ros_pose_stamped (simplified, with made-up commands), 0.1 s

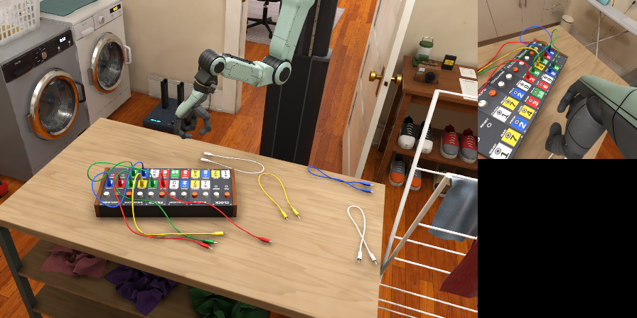R 531 -231 160, 7 35 -93, 34 -89 -31, 13, tips 22 34 129, 24 79 130, 8 53 90, -13 49 80. Base. Camera 1662 220 993, -77 -20 -60, -30 95 6
pose: {position: {x: 0.5312, y: -0.2310, z: 0.1602}, orientation: {x: -0.969, y: -0.162, z: -0.066, w: 0.172}}
gripper: {position: 0.0127}
thumb: {thumb_x: 0.0222, thumb_y: 0.0342, thumb_z: 0.1285}
index: {index_x: 0.0235, index_y: 0.0791, index_z: 0.1304}
middle: {middle_x: 0.0080, middle_y: 0.0528, middle_z: 0.0896}
ring: {ring_x: -0.0134, ring_y: 0.0485, ring_z: 0.0799}
base: {forward: 0.0000, left: 0.0000, turn_left: 0.000}

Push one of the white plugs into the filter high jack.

pose: {position: {x: 0.5209, y: -0.2275, z: 0.1476}, orientation: {x: -0.982, y: -0.031, z: -0.073, w: 0.169}}
index: {index_x: 0.0235, index_y: 0.0790, index_z: 0.1304}
middle: {middle_x: 0.0081, middle_y: 0.0528, middle_z: 0.0897}
ring: {ring_x: -0.0134, ring_y: 0.0485, ring_z: 0.0800}
